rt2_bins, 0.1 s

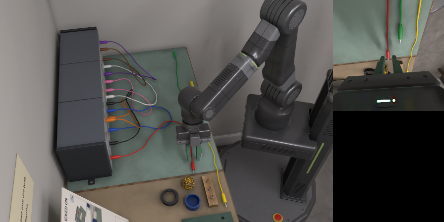R 339 366 44, -11 32 -94, -95 -33 0, 21. Base. Camera 263 1071 1130, 15 -63 -77, -97 -22 -1

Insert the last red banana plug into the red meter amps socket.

0 128 130 122 128 128 123 207 128 128 128
